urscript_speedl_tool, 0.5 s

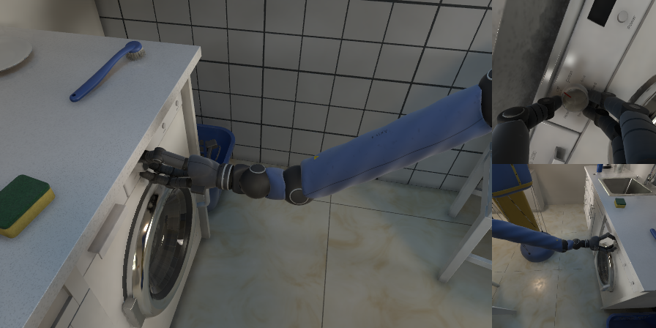R -236 613 616, -98 0 21, 7 94 33, 39, tips 0 -32 176, 15 33 178, -15 26 178. Camera 1389, 0 71 71, 100 0 0

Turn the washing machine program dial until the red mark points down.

speedl(in_tool([0.000, -0.001, -0.001, 0.00, 0.00, 1.75]), a=5)
rq_move(215)
set_thumb([0.000, 0.008, -0.003])
set_index([0.000, -0.005, -0.002])
set_middle([0.000, -0.005, -0.002])
